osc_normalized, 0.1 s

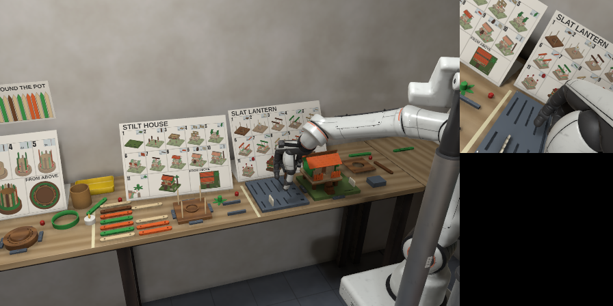R 528 250 106, 0 13 -99, 100 -1 0, 36, tips 21 27 177, 21 106 178, 9 62 105, -14 58 94, -31 56 84. Base. Camera -609 780 871, 85 -25 -46, -28 -96 -1

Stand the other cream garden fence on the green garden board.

[-0.006, 0.061, -0.086, 0.000, 0.000, 0.000, 0.48, 0.000, 0.000, 0.000, 0.000, 0.000, 0.000, 0.000, 0.000, 0.000, 0.000, 0.000, 0.000, 0.000, 0.000, 0.000, 0.000, 0.000, 0.000]
